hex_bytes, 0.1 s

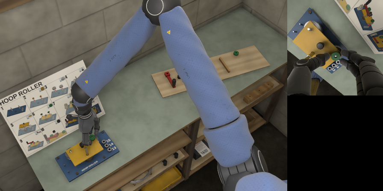R -256 1323 805, 0 100 1, 19 -1 98, 30, tips 0 -27 177, 15 26 179, -15 25 178. Base. Camera 1407, -1 79 62, 100 2 0

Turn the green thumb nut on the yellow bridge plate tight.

7F87F78107EA7F15D6CC5800800800800800800800800800800800800
